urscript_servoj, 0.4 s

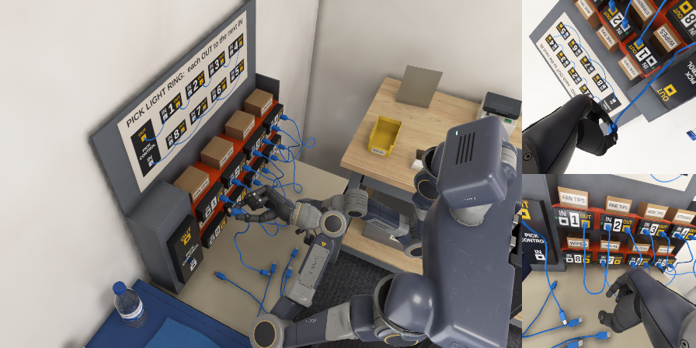R joints 18 -1 -45 127 -17 -79 55, 425 -64 181, 26 40 -88, 91 -40 8, 16, tips 15 25 124, 15 68 125, 6 44 74, -10 40 66, -21 39 60. L joints 20 60 -71 123 -25 -99 -29, 511 131 444, 70 72 0, -71 70 -4, 3, tips 15 -33 123, 16 -59 124, 7 -45 63, -10 -43 56, -22 -42 50. Torso joints 654. Base. Camera 194 637 1280, 30 -58 -76, -89 -46 1
servoj([0.3075, -0.0254, -0.7850, 2.2170, -0.2978, -1.3779, 0.9655]) # right
rq_move(213) # right
set_thumb([0.015, 0.025, 0.124]) # right
set_index([0.015, 0.068, 0.125]) # right
set_middle([0.006, 0.044, 0.074]) # right
set_ring([-0.010, 0.040, 0.066]) # right
set_little([-0.021, 0.039, 0.060]) # right
servoj([0.3534, 1.0406, -1.2418, 2.1472, -0.4445, -1.7263, -0.5104]) # left
rq_move(246) # left
set_thumb([0.015, -0.033, 0.123]) # left
set_index([0.016, -0.059, 0.124]) # left
set_middle([0.007, -0.045, 0.063]) # left
set_ring([-0.010, -0.043, 0.056]) # left
set_little([-0.022, -0.042, 0.050]) # left
set_torso([0.654])
set_base([0.000, 0.000, 0.0000])

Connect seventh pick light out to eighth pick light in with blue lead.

servoj([0.1787, -0.0838, -0.9506, 2.0714, -0.6824, -1.2968, 1.5661]) # right
set_thumb([0.015, 0.025, 0.125]) # right
set_little([-0.021, 0.039, 0.059]) # right
servoj([0.3633, 1.1327, -1.1369, 2.1868, -0.3025, -1.6901, -0.6280]) # left
rq_move(255) # left
set_thumb([0.018, -0.056, 0.114]) # left
set_index([0.021, -0.037, 0.115]) # left
set_middle([0.006, -0.045, 0.063]) # left
set_ring([-0.010, -0.044, 0.056]) # left
set_little([-0.022, -0.041, 0.051]) # left
